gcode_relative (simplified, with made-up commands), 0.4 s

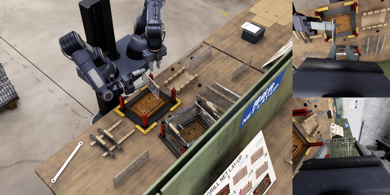R 367 -113 249, 26 96 -1, 0 1 100, 90. L 430 -89 345, -1 0 -100, 26 97 0, 30. Base. Camera 1244 -926 1430, -48 46 -75, 71 70 -4

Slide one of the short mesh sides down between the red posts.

T1 G91 G1 X0.1 Y0.9 Z0.5 A0.5 B0.0 C0.0 S80.6
